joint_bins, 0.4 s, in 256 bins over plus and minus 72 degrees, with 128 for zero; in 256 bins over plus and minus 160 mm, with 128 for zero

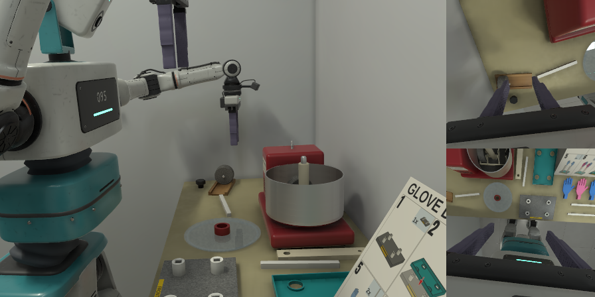R joints 153 0 -103 74 -27 98 -109, 300 56 1285, 0 0 -100, 0 -100 0, 128. L joints 96 87 -87 77 88 -98 -11, 376 621 998, 0 0 -100, -1 -100 0, 56. Torso joints 384. Base. Camera 476 -790 1281, -10 97 -22, 99 9 -5

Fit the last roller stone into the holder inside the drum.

128 128 128 128 128 128 128 255 120 135 124 115 130 140 106 112 128 128 128 128
